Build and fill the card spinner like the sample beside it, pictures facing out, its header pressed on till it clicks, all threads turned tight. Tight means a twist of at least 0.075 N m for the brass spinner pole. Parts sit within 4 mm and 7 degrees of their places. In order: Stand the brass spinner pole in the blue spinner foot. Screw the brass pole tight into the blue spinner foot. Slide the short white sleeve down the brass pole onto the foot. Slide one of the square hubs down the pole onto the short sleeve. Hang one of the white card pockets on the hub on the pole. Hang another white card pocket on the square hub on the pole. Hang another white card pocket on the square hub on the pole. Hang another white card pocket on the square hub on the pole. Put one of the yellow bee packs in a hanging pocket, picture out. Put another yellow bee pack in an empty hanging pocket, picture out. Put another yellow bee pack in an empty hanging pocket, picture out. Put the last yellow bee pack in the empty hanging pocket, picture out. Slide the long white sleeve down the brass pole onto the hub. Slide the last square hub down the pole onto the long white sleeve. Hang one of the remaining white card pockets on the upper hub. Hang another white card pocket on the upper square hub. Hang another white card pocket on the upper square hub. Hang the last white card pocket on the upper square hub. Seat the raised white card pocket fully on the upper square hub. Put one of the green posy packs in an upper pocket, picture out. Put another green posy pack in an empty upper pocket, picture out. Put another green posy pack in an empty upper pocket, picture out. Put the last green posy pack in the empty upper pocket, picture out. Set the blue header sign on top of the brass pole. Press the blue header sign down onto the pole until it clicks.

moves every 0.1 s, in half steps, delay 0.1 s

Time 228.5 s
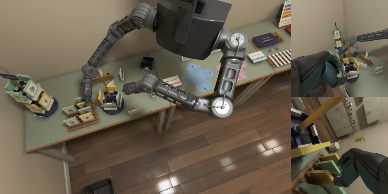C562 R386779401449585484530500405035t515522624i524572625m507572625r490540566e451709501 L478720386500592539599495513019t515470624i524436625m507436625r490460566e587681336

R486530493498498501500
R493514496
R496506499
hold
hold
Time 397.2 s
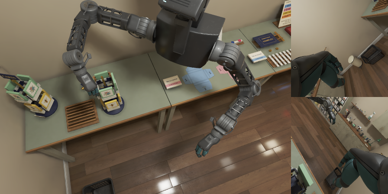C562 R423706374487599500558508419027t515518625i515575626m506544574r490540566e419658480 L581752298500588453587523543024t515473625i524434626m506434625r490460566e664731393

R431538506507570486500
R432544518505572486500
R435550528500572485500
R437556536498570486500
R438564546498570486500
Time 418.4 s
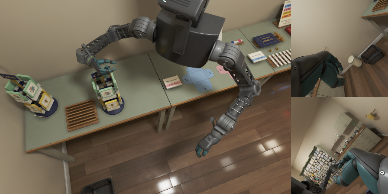C562 R453692407600499505505500400017t515524624i515569625m507543574r490540566e446719505 L581752298500588453587523543024t515473625i524434626m506434625r490460566e664731393

R499506504500496500500
R501506502500496500500
R501506502500496500500
R499506502500496500500
R499508504500496500500
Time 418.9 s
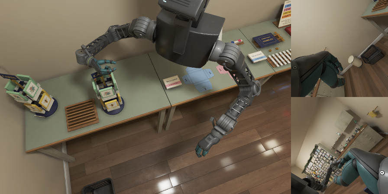C562 R453693408600499509509500400017t515524624i515569625m507543574r490540566e445719505 L581752298500588453587523543024t515473625i524434626m506434625r490460566e664731393

R501510502
R501510502
R500512500
R500512500
R500512500
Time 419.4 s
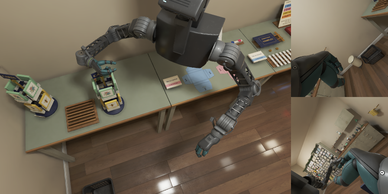C562 R453695409599499510510500401017t515524624i515569625m507543574r490540566e445719505 L581752298500588453587523543024t515473625i524434626m506434625r490460566e664731393

R500512500
R500512500
R500514500
R500516500
R500520500
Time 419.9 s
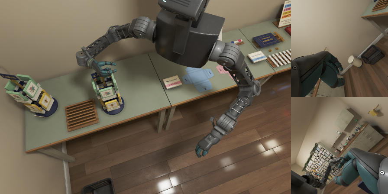C562 R453697409599502510510499401017t515524624i515569625m507543574r490540566e446720505 L581751298500588453587523543024t515473625i524434626m506434625r490460566e664730393

R500522500e505504503
R501524502e505506503
R501526502e509510502
R502502501500500500500 L502500501
hold
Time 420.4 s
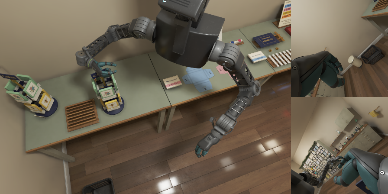C562 R453699409599507510511499401017t515524624i515569625m507543574r490540566e445719505 L581752298500588453587523543024t515473625i524434626m506434625r490460566e664731393

hold
hold
hold
hold
R502482499t500497500i500503500
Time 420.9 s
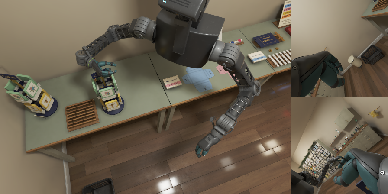C562 R453699409599508510510499401017t515524624i515569625m507543574r490540566e445719505 L581752298500588453587523543024t515473625i524434626m506434625r490460566e664731392

R502462499t500485500i500515500
R500438500
R501424496501500502500e475474492
R505414480497502519500e457454485
R510410466496506538500e440434477
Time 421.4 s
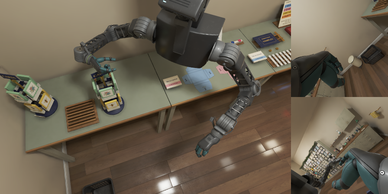C562 R454688409599507510510499401038t515511624i515583625m507543575r490540566e442716504 L581752298500588453587523543024t515473625i524434626m506434625r490460566e664731393

R510400466494510553500e435418476
R507390479493514560500e442408478
R504386501492518560500e458416482
R501392518492520556500e470428488
R500412529494518545500e481446493
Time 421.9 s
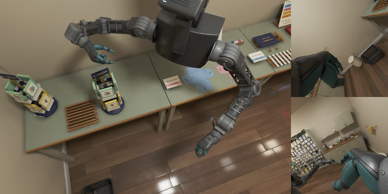C562 R455663403587549500502496400039t515509624i515584625m507543575r490540566e428696498 L581752298500588453587523543024t515473625i524434626m506434625r490460566e664730393

R500432529495516535500
R500456523498510521500
R500474515499506513500
R498488507
R499496502
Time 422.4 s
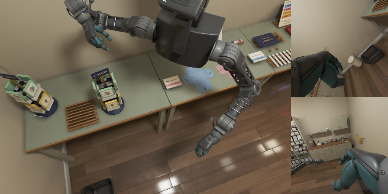C562 R454648409569571488491492401039t515509624i515584625m507543575r490540566e425686496 L581752298500588453587523543024t515473625i524434626m506434625r490460566e664730393

R500500500500500500500
hold
hold
hold
hold
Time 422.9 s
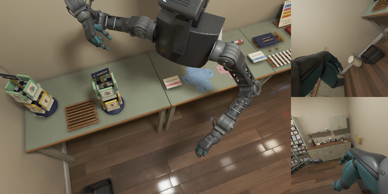C562 R454647409569572488491492401039t515509624i515584625m507543575r490540566e424686496 L581752298500588453587523543024t515473625i524434626m506434625r490460566e664730393

hold
hold
hold
hold
hold
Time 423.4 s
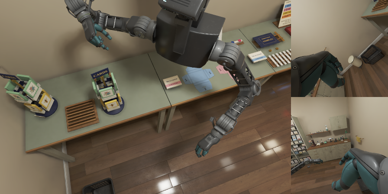C562 R454647409569572488491492401039t515509624i515584625m507543575r490540566e424686496 L581752298500588453587523543024t515473625i524434626m506434625r490460566e664730393

done
